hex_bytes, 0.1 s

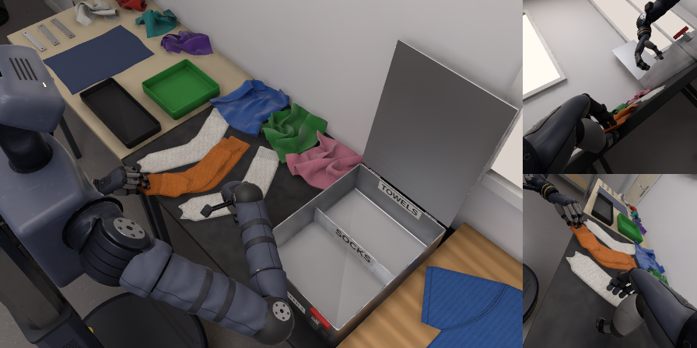R -95 1158 765, 0 100 0, -37 0 93, 53, tips 15 13 124, 21 81 125, 4 81 125, -12 81 122, -27 82 109. L -387 1258 920, 81 56 20, -54 83 -13, 6, tips 16 -36 124, 21 -57 125, 4 -58 125, -13 -54 122, -28 -56 109. Base. Camera 2062, -1 79 61, 100 1 0

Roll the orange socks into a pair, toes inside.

80080080080080080073F8008008008008008008008008008008008008008008007FF7FA7FE7A88017FEEEC800800800800800800800800800800800800800800800800800800
